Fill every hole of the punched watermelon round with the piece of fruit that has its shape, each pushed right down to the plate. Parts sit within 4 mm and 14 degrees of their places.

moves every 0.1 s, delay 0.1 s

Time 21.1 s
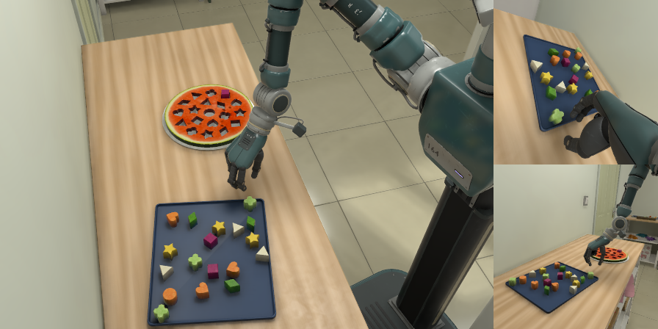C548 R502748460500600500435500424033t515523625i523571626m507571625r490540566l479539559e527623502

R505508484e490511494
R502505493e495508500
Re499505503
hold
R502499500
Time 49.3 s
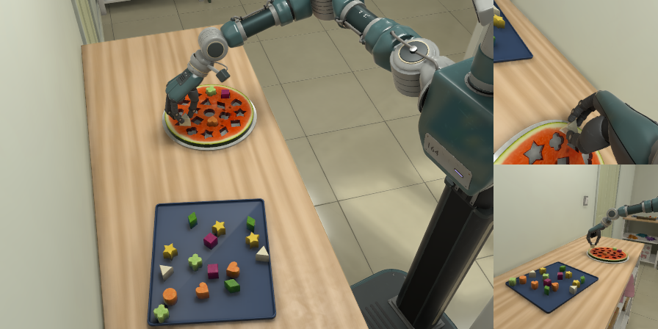C548 R454745522499600500411499455013t515533624i524560625m506561625r490543556l478542551e552670551

R494510517t501511497i499494498m500495498
R498507507
R500503502500500501500
hold
hold
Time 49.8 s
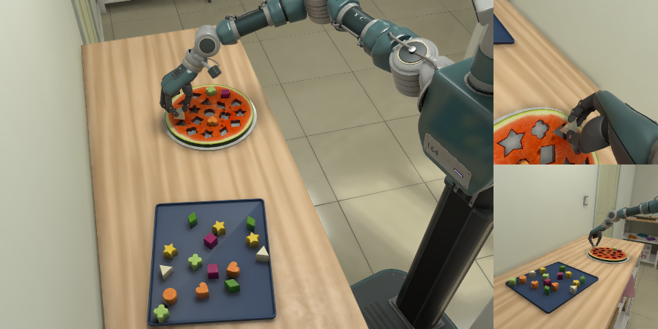C548 R451749529500600500409500459012t515533624i524560625m506561625r490543556l478542551e550671550

hold
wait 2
R502497498
hold
hold
R501499499
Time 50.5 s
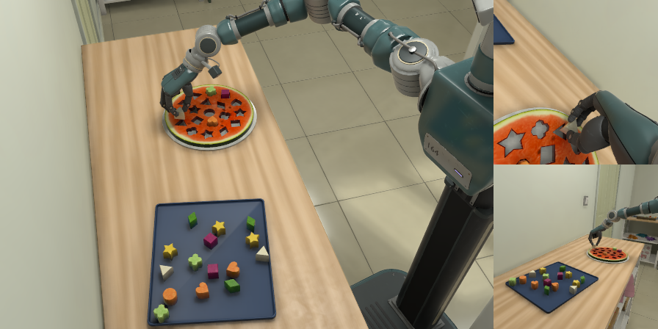C548 R451748529499600501409500459012t515533624i524560625m506561625r490543556l478542551e551671550

hold
hold
R502502499
R502506499499499500500
R502509499
R502511499500500500500
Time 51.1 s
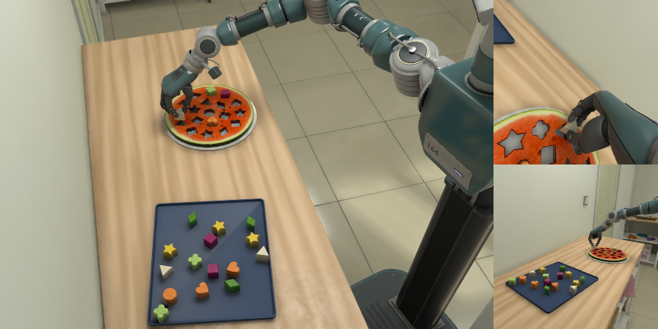C548 R451750529499600500409499458012t515533624i524560625m506561625r490543556l478542551e550672550

R502511499
R502509499
R502509499
R501509499
R501508499
